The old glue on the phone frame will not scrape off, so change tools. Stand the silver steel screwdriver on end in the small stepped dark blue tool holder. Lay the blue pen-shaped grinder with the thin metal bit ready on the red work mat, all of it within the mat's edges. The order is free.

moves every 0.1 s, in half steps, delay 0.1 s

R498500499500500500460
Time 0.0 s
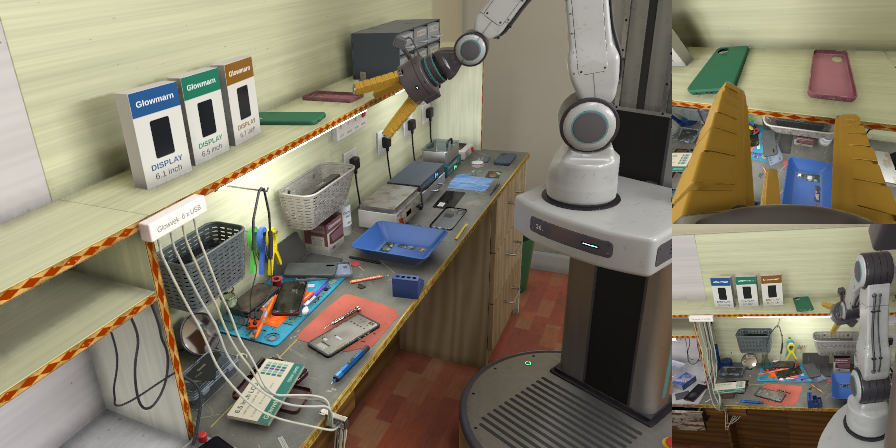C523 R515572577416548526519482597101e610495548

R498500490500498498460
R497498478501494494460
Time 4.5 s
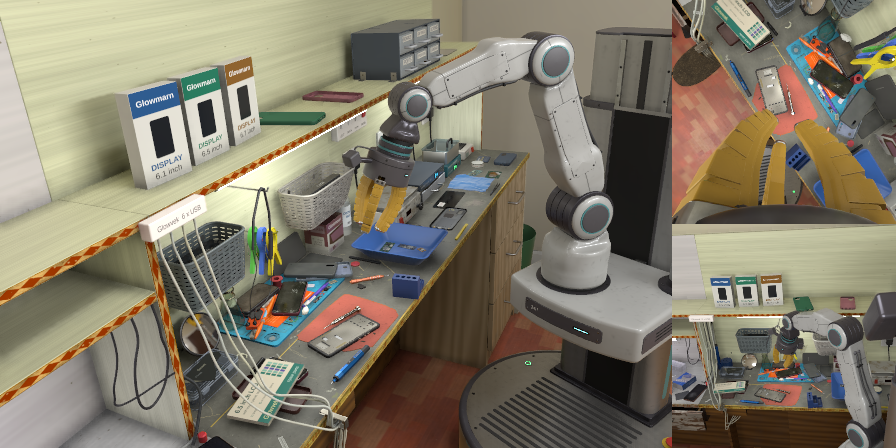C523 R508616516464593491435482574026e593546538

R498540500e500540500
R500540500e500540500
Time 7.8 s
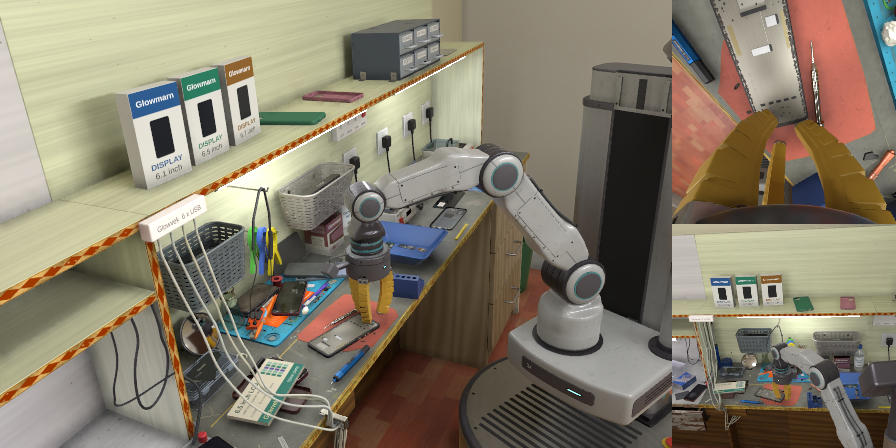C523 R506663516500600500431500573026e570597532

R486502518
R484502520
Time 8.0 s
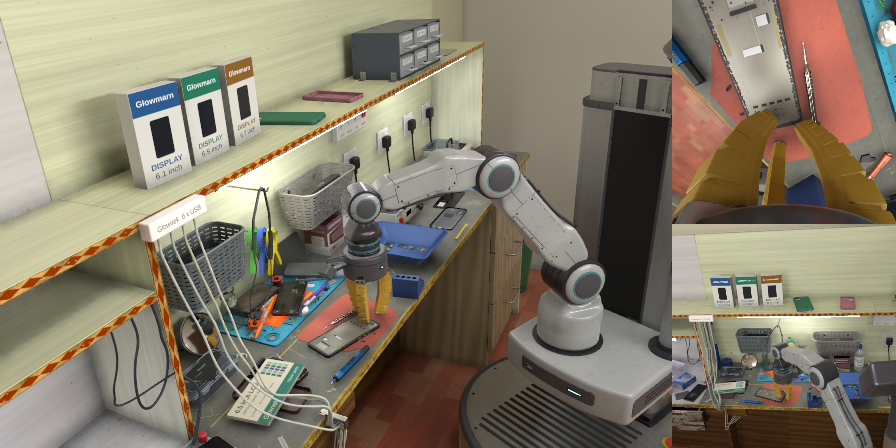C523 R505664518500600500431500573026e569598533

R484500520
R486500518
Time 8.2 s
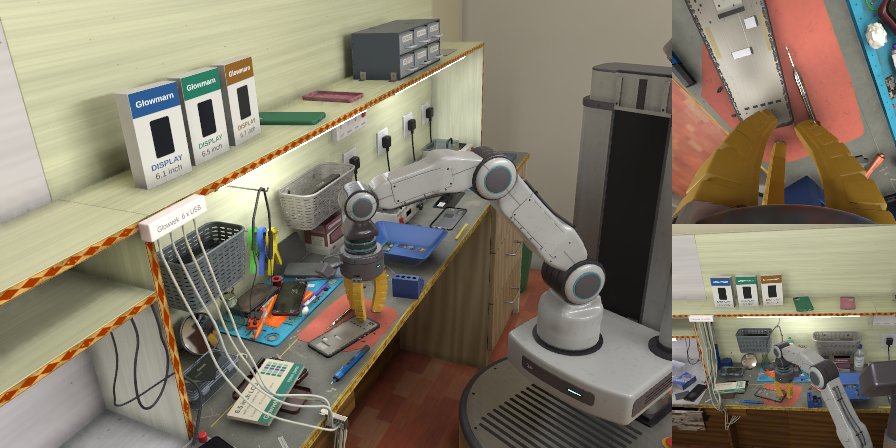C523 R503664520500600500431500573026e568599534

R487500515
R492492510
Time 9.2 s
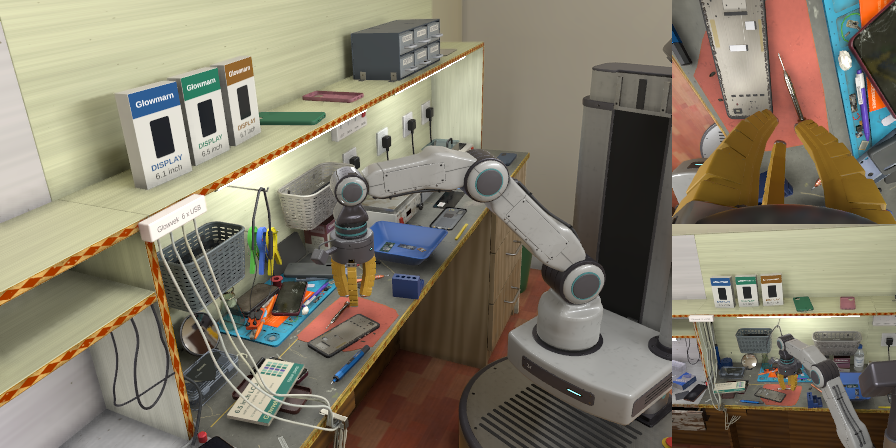C523 R499658525498600500415498553026e565600536

R491498513501466504500
R491496513501466504500
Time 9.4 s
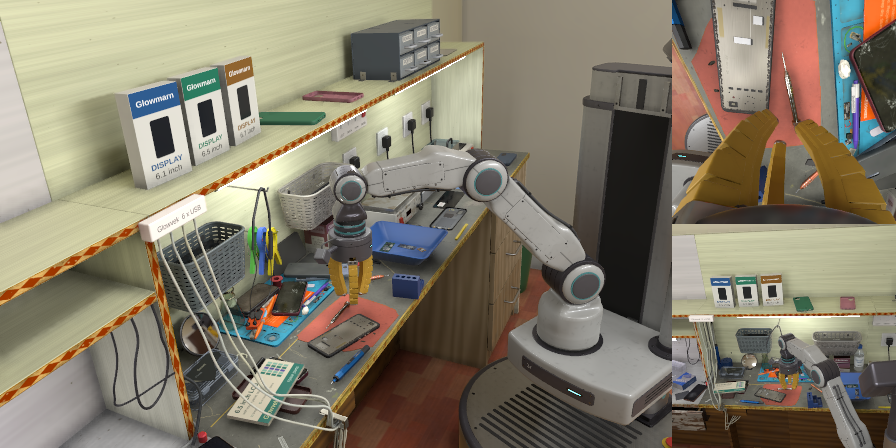C523 R498658527496600499409497541026e565600537

R491498513501468504500
R492500510501472504500
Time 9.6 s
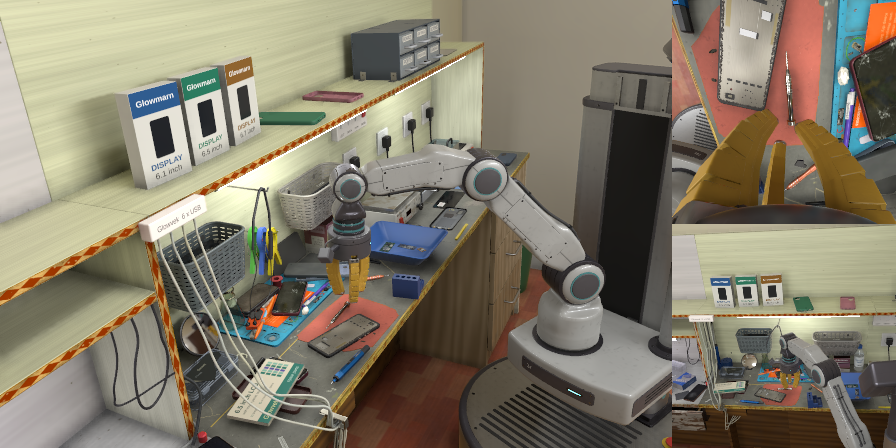C523 R496657528495600499404495529026e565600538

R494498508500478502500
R495498505500484502500
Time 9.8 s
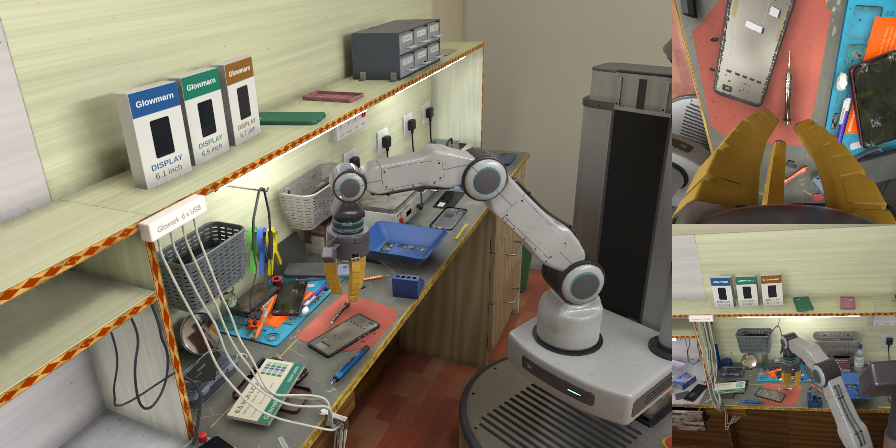C523 R496657529494600499402494518026e565600538

R497500503500490500500
R499500502500496500500
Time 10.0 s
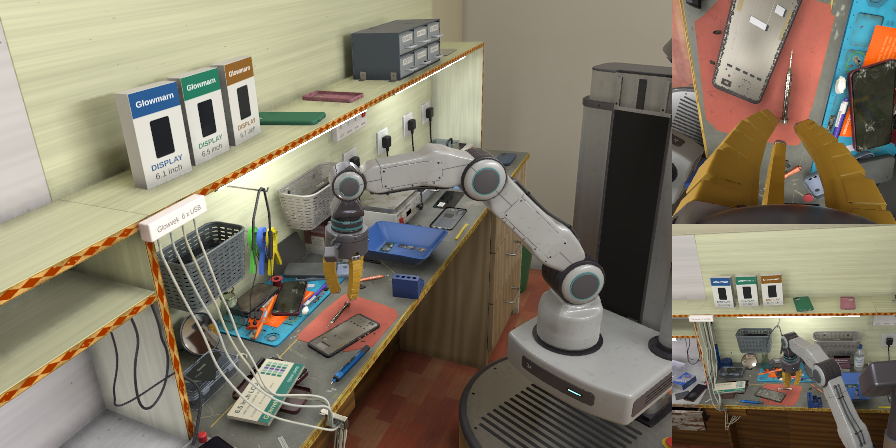C523 R495657530493600499401493511026e565600538

R500500502500498500500
hold
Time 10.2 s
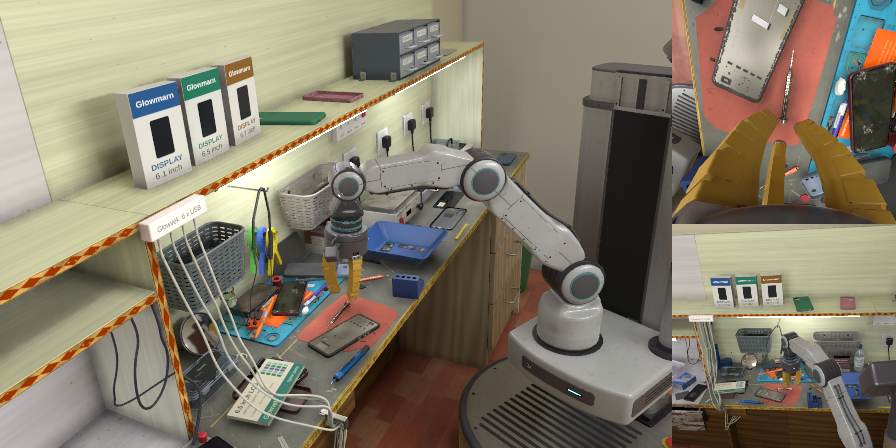C523 R495657530493600499401493509026e565601539

hold
R500502498500498502500
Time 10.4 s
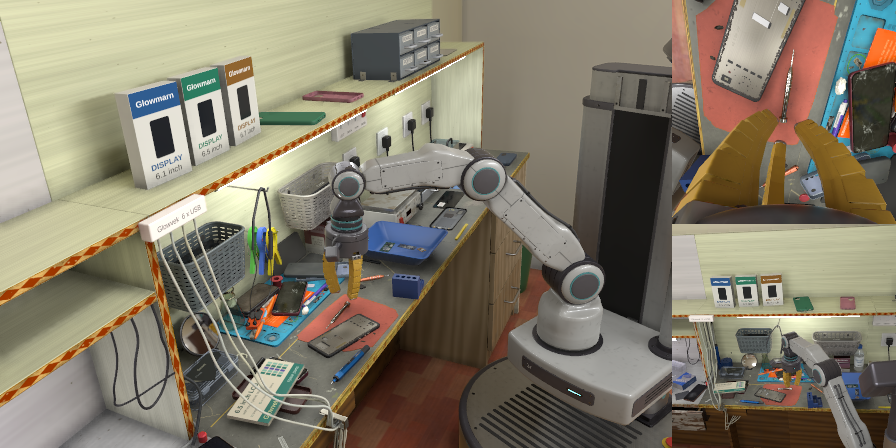C523 R495657530493600499401493509026e565600539

R500504498500494502500
R498506499501490504500
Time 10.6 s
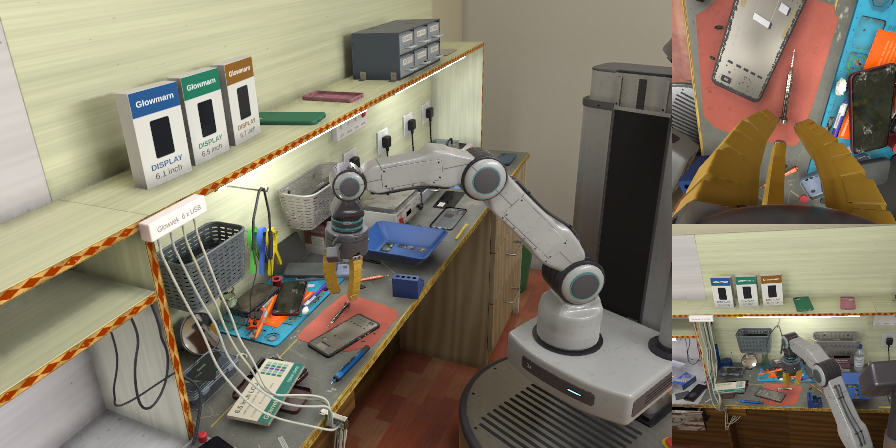C523 R495657530492600499401492508026e565600539

R498512499501488506500
R500522498500490502500
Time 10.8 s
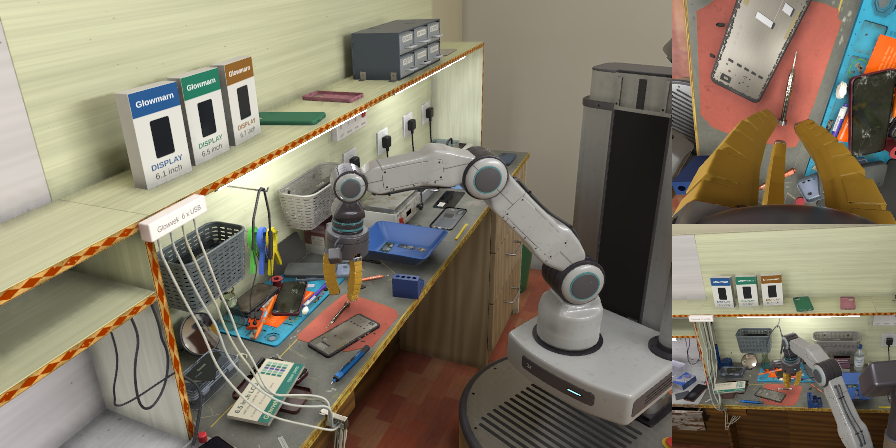C523 R495658530491600499400491503026e566600539

R500528498501492498500
R500528498501496496500
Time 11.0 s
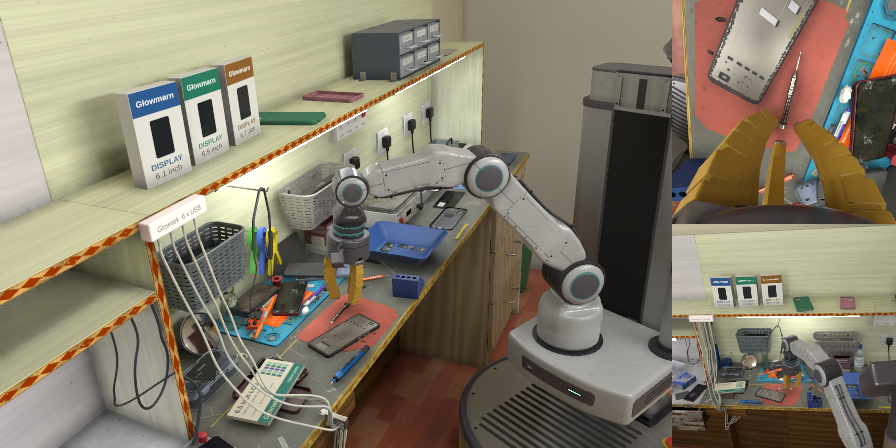C523 R495661530491600499400491500026e566599539

R500522500501500496500
hold
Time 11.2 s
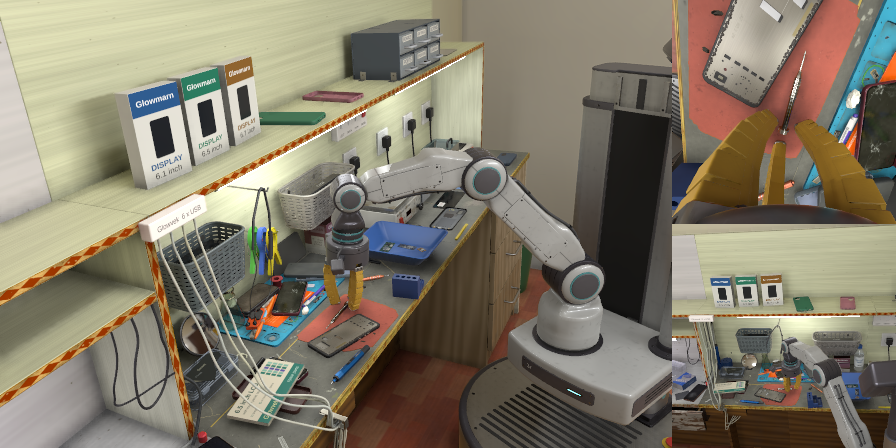C523 R495664530493600499400492499026e565600538

R500502500
R500500500
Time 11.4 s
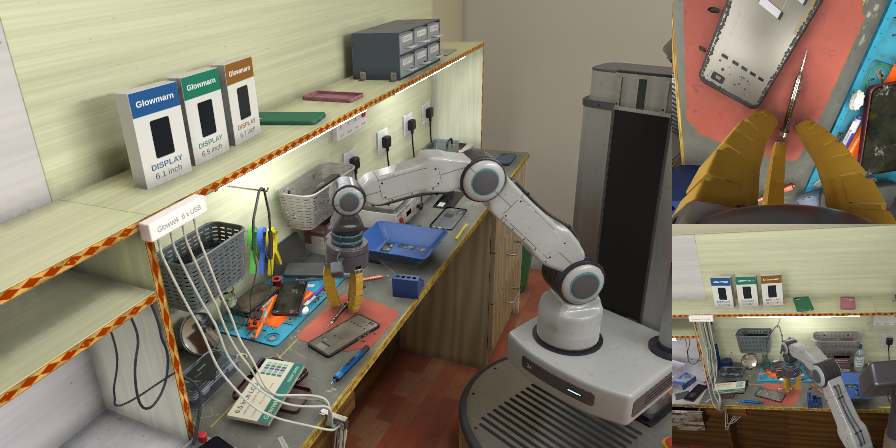C523 R495665530493600499400493499026e565601538

hold
R500500500500500500487
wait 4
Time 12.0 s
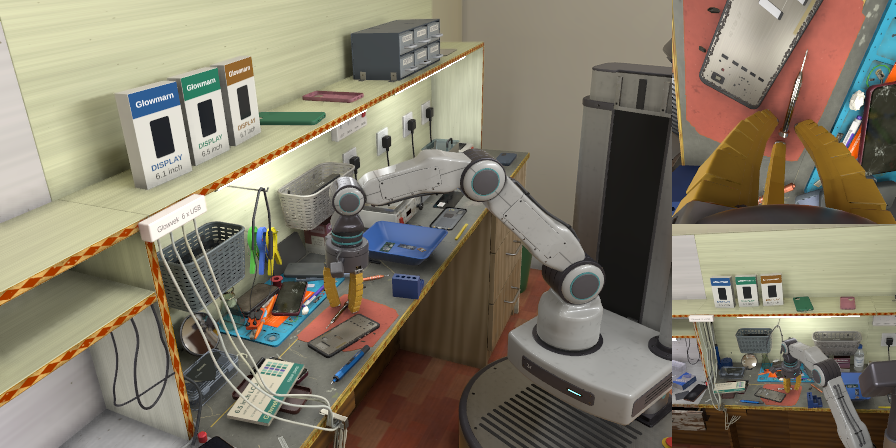C523 R495665530493600499400493499026e565601538

hold
hold
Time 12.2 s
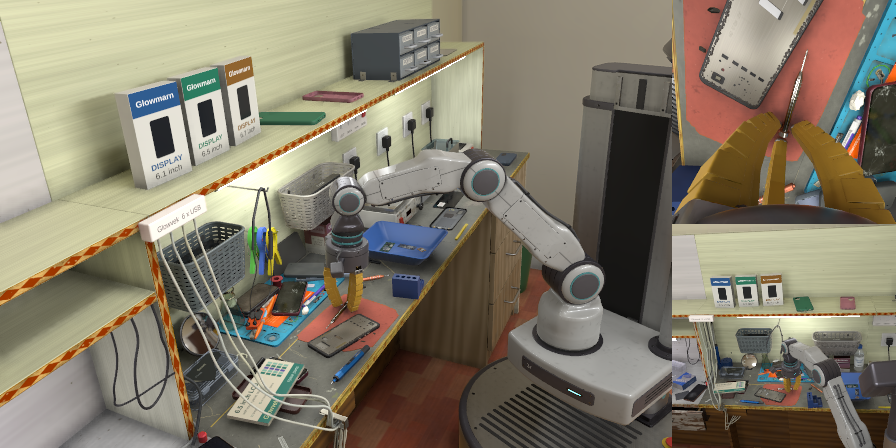C523 R495665530493600499400493499015e565601538

R500504500
R500506500
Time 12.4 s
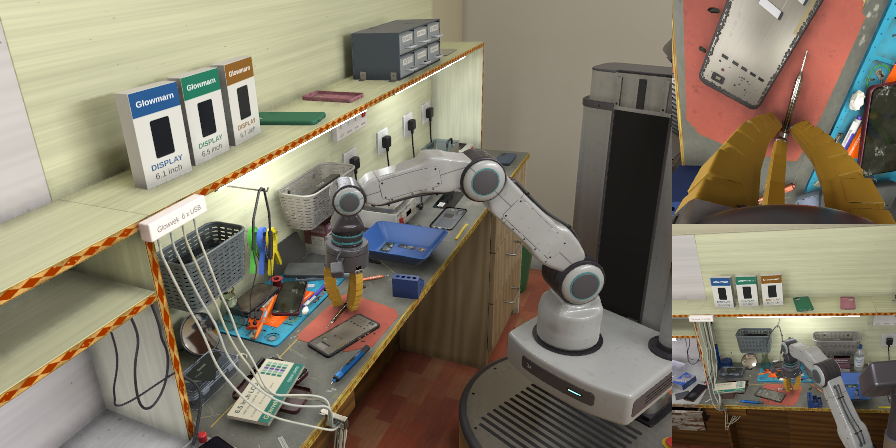C523 R495665530493600499400493499015e565601538

R500508500
R500508500
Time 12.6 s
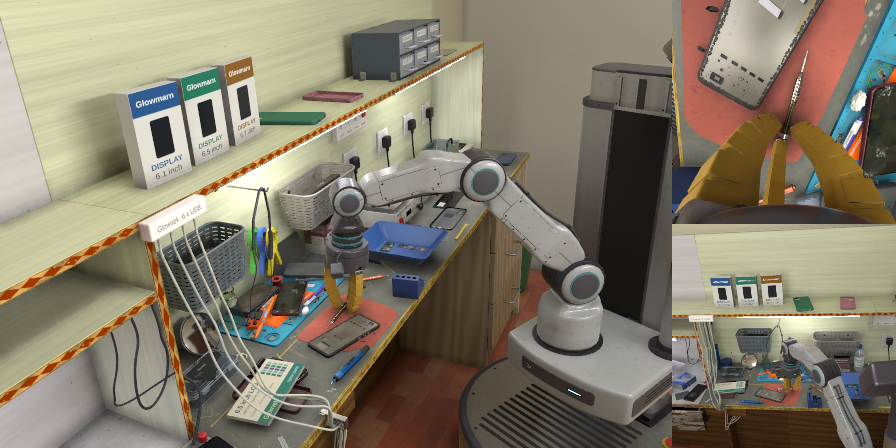C523 R495665530493600499400493499015e565601538

hold
hold
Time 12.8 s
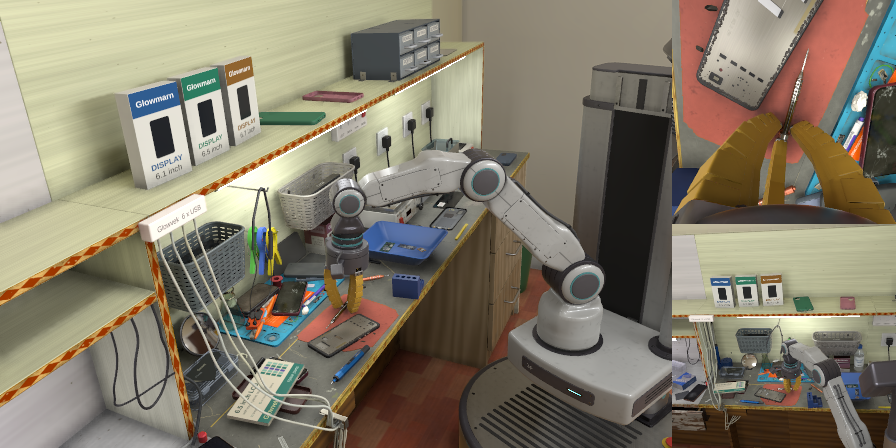C523 R495666530493600499400493499015e565601538

R500506500500500500491
hold
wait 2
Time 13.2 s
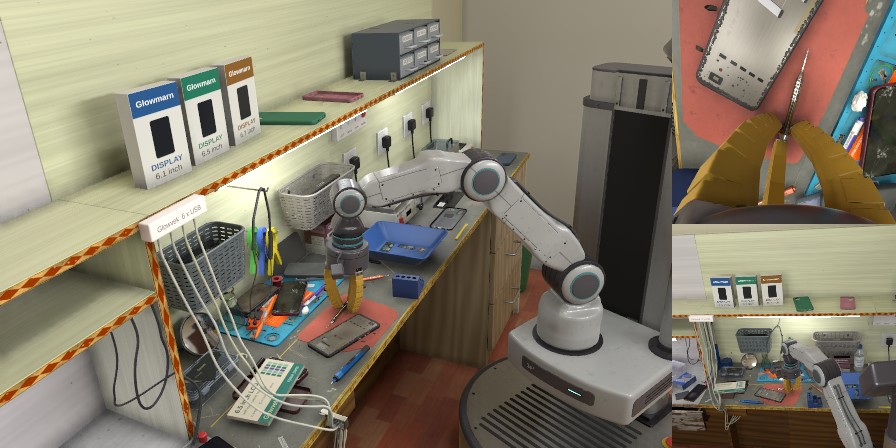C523 R495666530493600499400493499015e565601538

hold
hold
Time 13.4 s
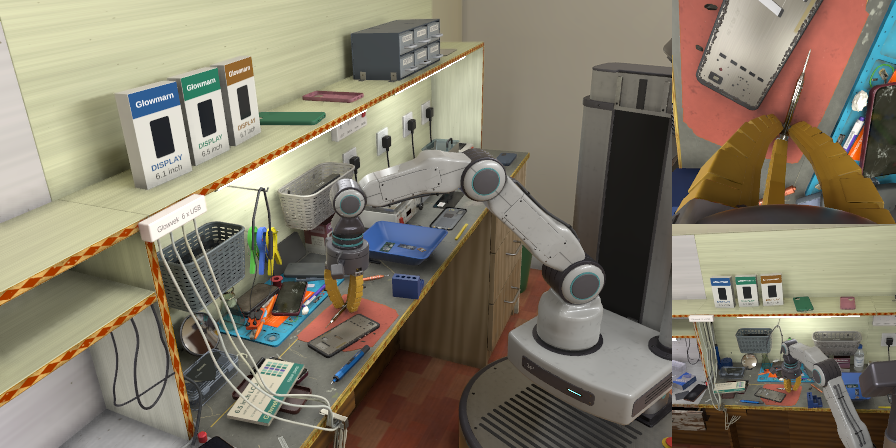C523 R495666530493600499400493499010e565601538

hold
R500506500500500500496
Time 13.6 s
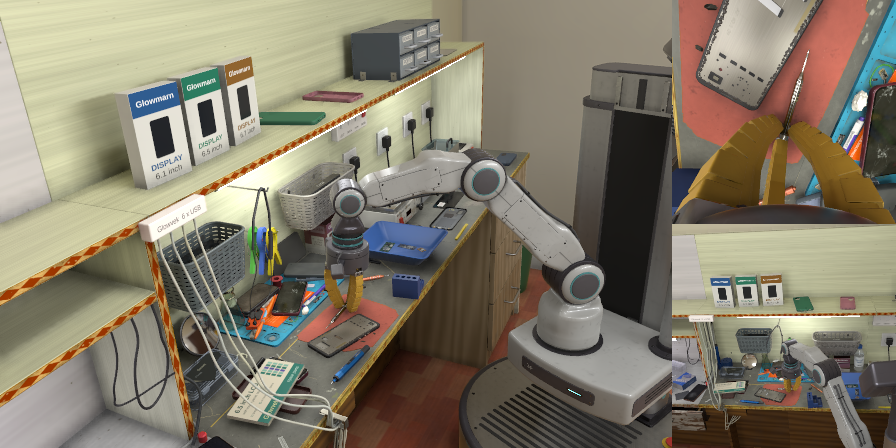C523 R495666530493600499400493499009e565601538

hold
hold
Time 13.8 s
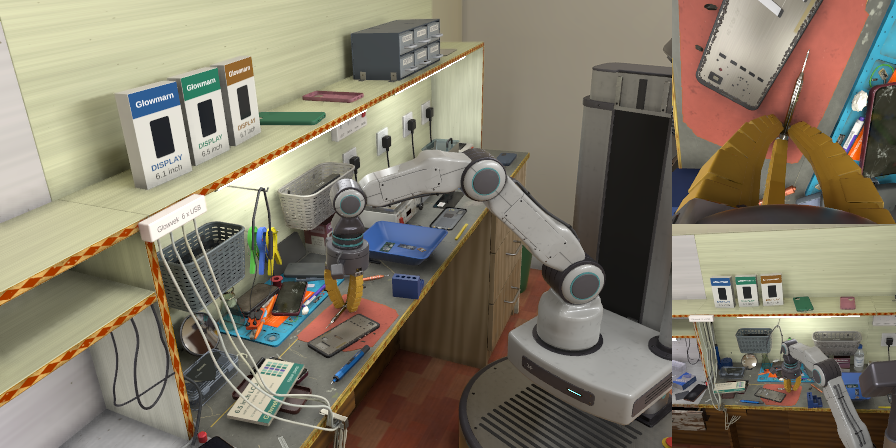C523 R495666530492600499400492499009e565601538

hold
hold
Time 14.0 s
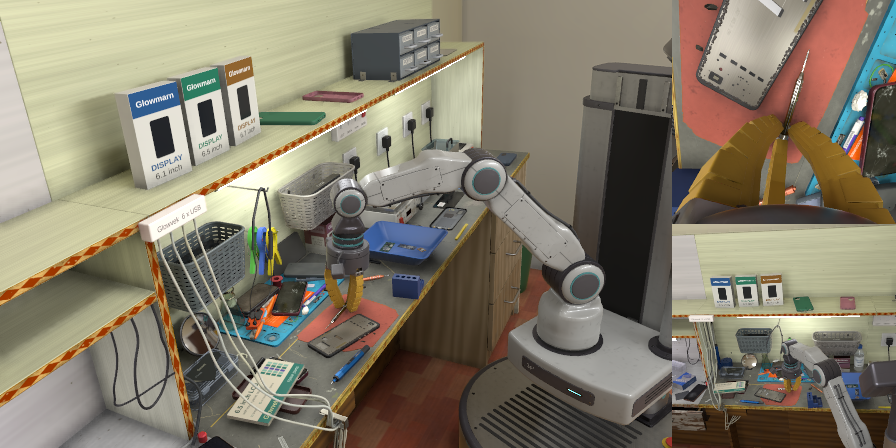C523 R495666530492600499400492499008e565600538

R500492500
R500476500
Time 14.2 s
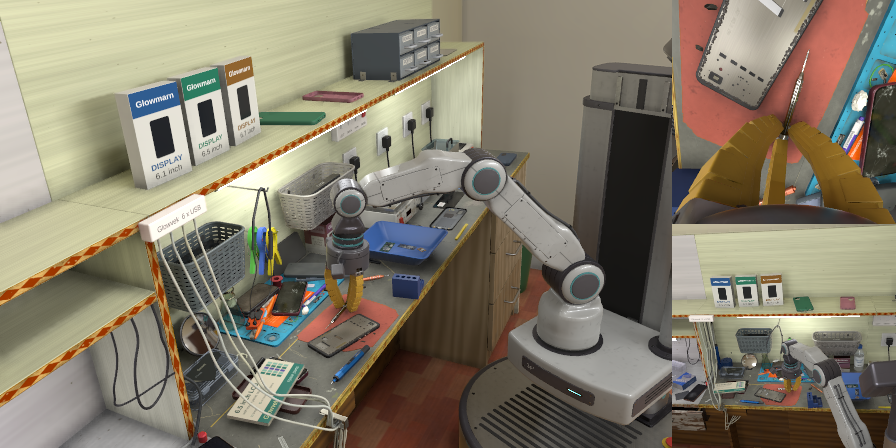C523 R495666530492600499400492499008e565600538

R500452502500494502500
R505432503500486508500
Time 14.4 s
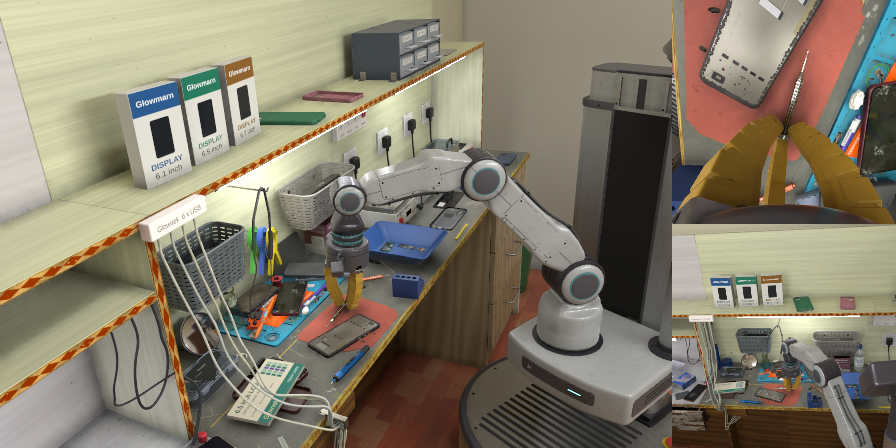C523 R495664530493600499400493499008e565600538

R512420505502474516500
R518420506504460524500
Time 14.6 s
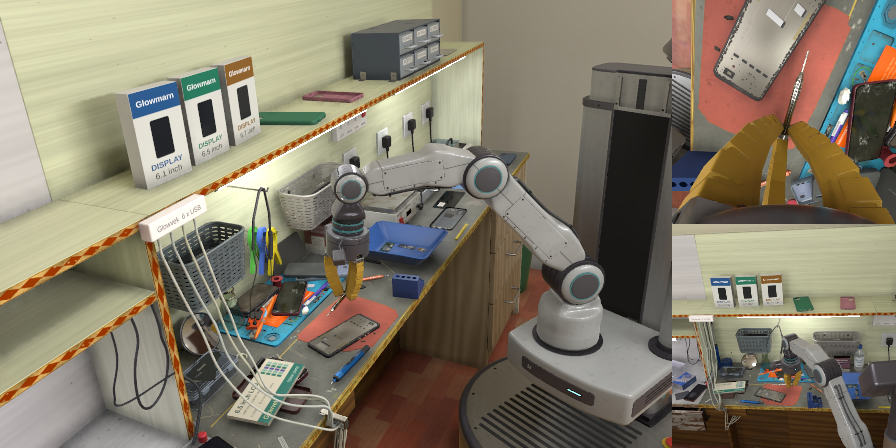C523 R495656530490599499401490494008e567599539

R520432507507452529500
R521444509510452533500
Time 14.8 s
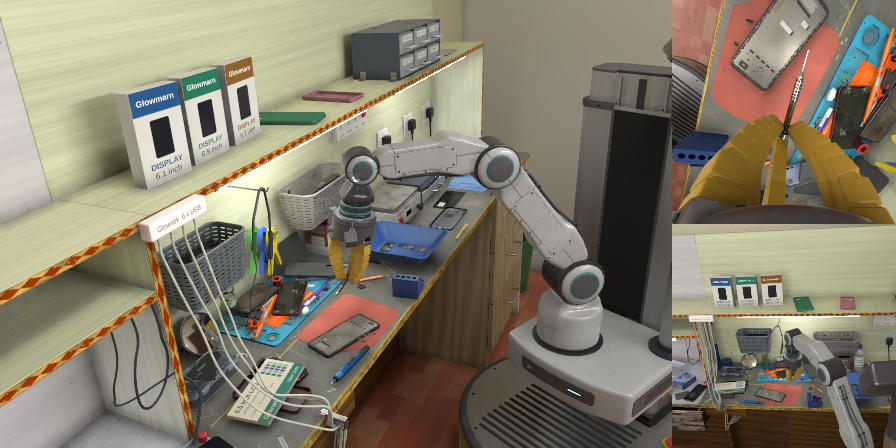C523 R497647531481598498404481479008e574594540

R521454509512454532500
R523458509516454531500
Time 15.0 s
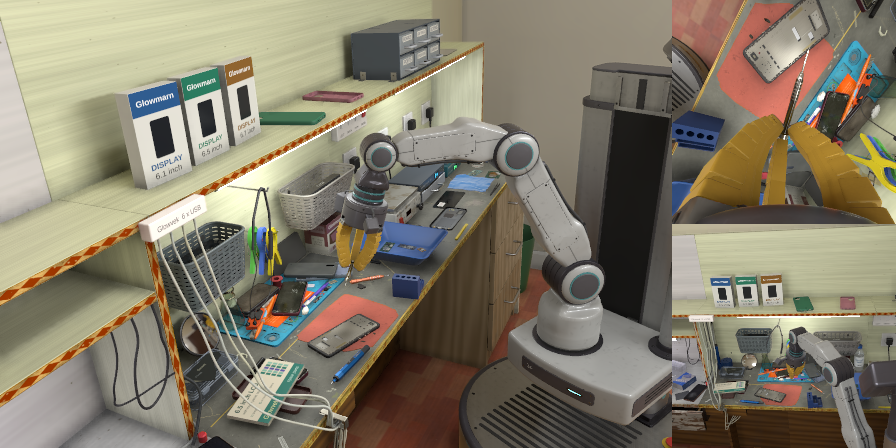C523 R499641532470595497413471461008e583588541

R521462509520454532500
R521466509522456532500
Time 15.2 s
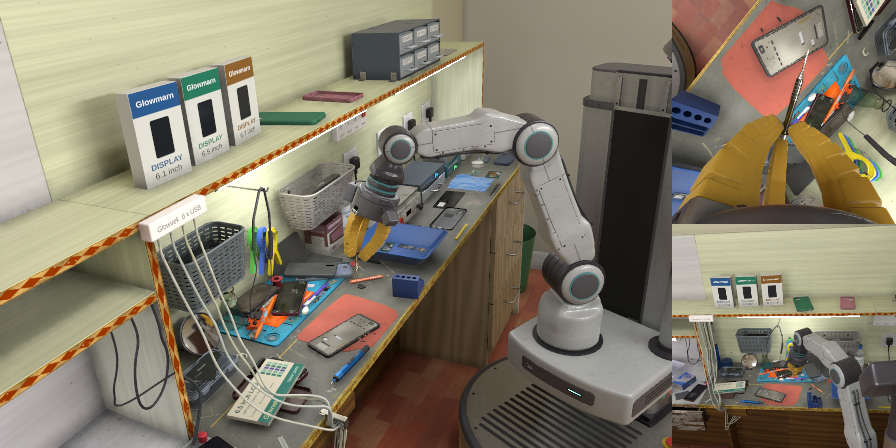C523 R502636533459591496425464444008e593585542

R521470509524458531500
R521470509526460533500
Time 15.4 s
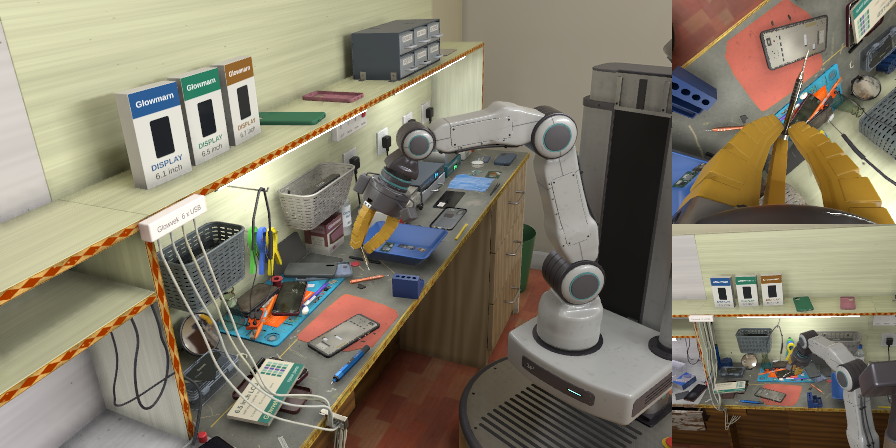C523 R504632534448586495441460430008e602582543

R521472509528462532500
R521474509532464531500
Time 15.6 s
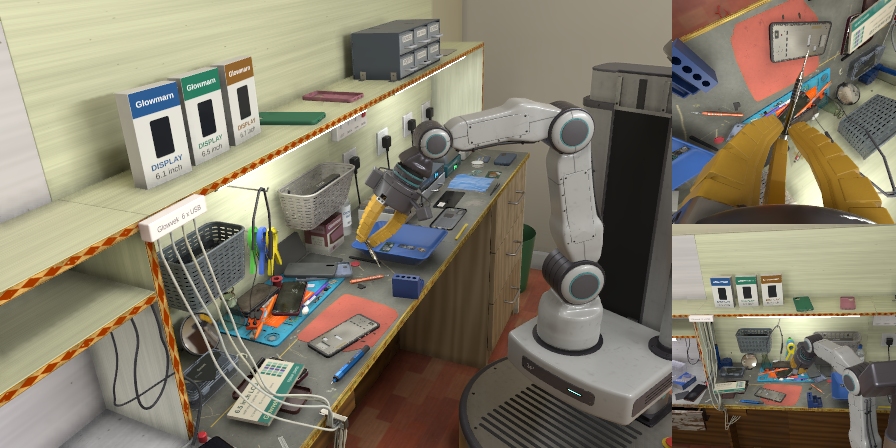C523 R507629535439579494458462418008e610581544

R519476510535466533500
R519476510537468532500
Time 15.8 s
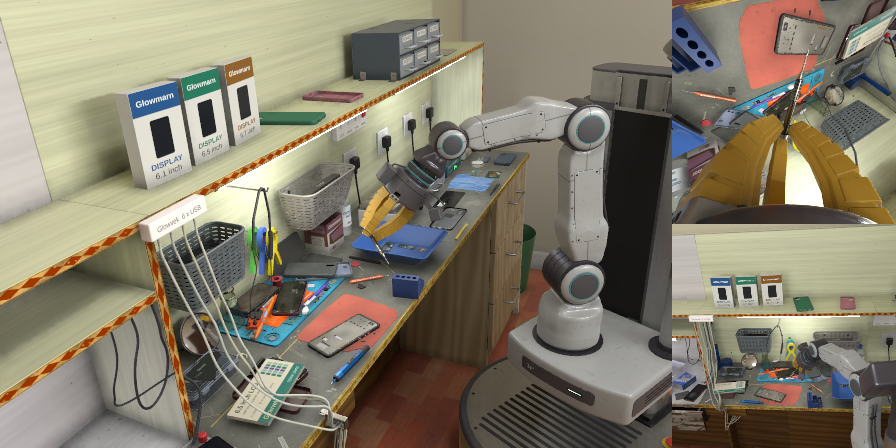C523 R509626536430571494475468409008e618580545

R521476509539470532500
R521478509541472533500
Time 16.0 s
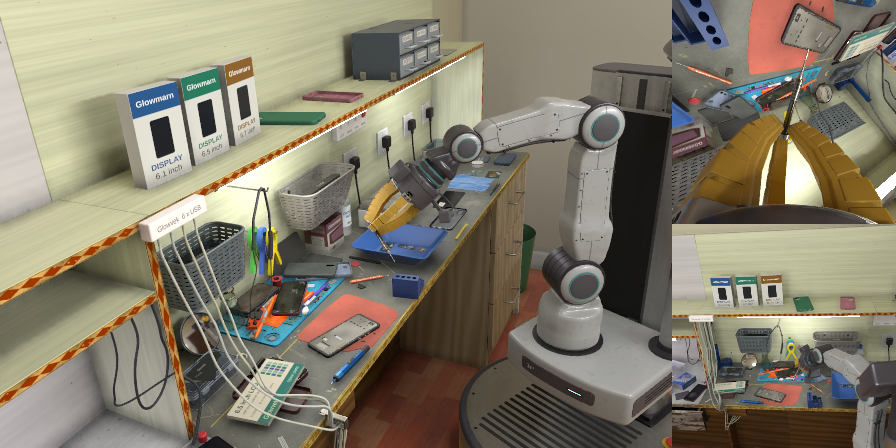C523 R511623537422563494490479403008e625581545

R519480510543476533500
R518480508543478531500
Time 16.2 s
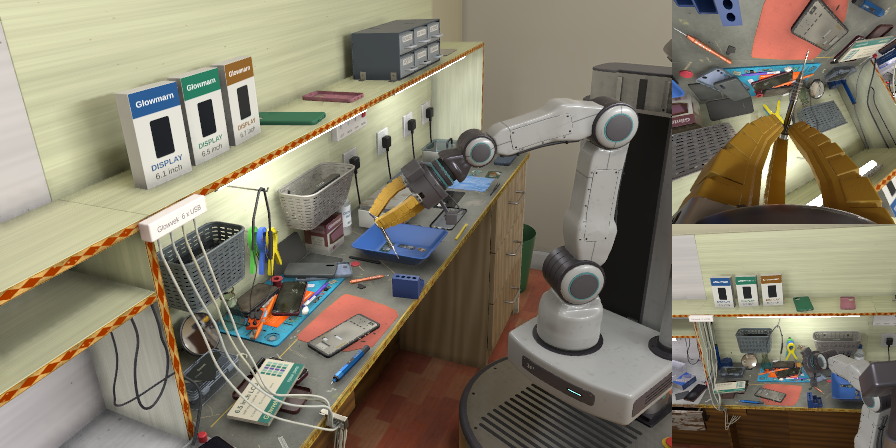C523 R514621538415553494503494400008e631581546

R518480508544480530500
R516482508544484530500
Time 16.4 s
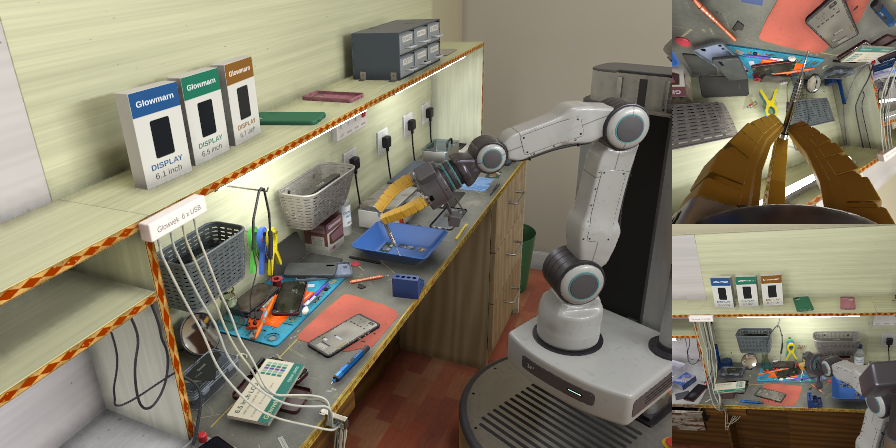C523 R516618539410543494511511401008e636582546

R514484507538488528500
R510488506532492521500
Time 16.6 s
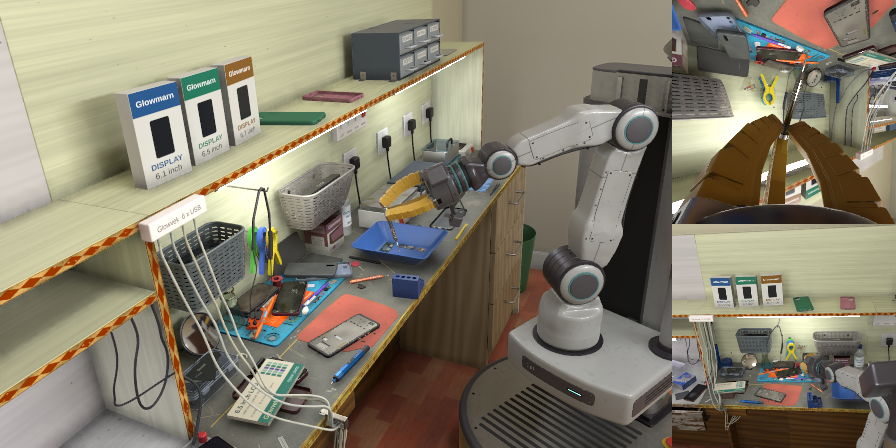C523 R518616540406533495515529406008e641583546

R505492503522496515500
R500494502514498509500
